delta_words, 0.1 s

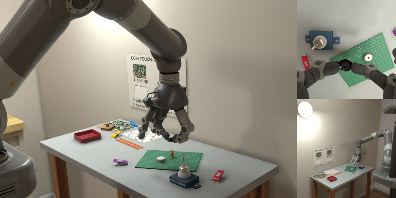R 47 368 1018, -2 100 3, -67 -3 75, 21, tips 0 -26 158, 30 100 174, 0 19 160, -30 106 171. Base. Camera 476, -1 23 97, 100 6 0

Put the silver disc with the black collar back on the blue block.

R right 20 up 2 near 45 tipaway 0 close 15t500503499i500500499m500496498r500505497 B500500500
